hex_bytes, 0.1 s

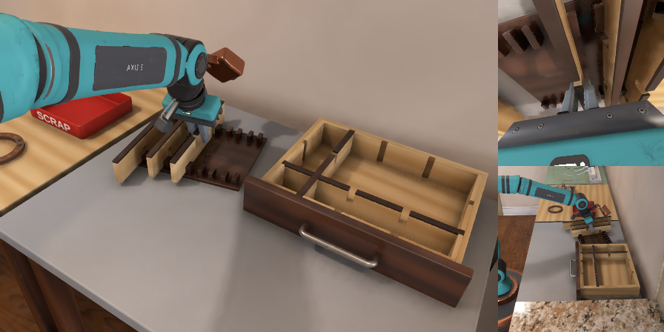R -89 546 805, 11 94 32, -95 0 33, 12. Camera 588, 2 62 79, 100 -4 0

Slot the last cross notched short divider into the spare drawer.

7E28007A9800800800FFF
